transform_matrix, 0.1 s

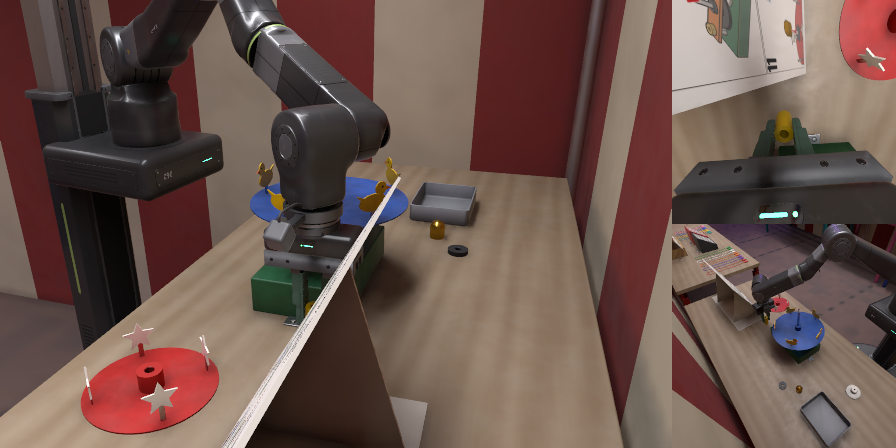R 670 -375 56, -1 0 -100, -99 -15 1, 22. Base. Camera 959 -911 426, -40 83 -38, 90 43 -1
matrix: 0.154 -0.988 -0.005 0.670 -0.988 -0.154 0.000 -0.375 -0.001 0.005 -1.000 0.056; gripper: 0.022
base: 0.000 0.000 0.000

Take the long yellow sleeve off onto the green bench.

matrix: 0.154 -0.988 -0.001 0.670 -0.988 -0.154 0.002 -0.375 -0.002 0.001 -1.000 0.038; gripper: 0.000
